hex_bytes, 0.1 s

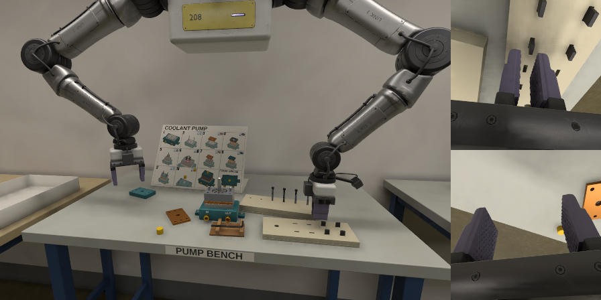R -321 250 744, 0 100 0, 89 0 46, 72. L 274 326 639, 0 100 0, -17 0 -99, 15. Base. Camera 1240, 0 21 98, 100 1 0

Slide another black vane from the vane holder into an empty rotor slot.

8008008008008008003C680181B81C800800800D7F800800800
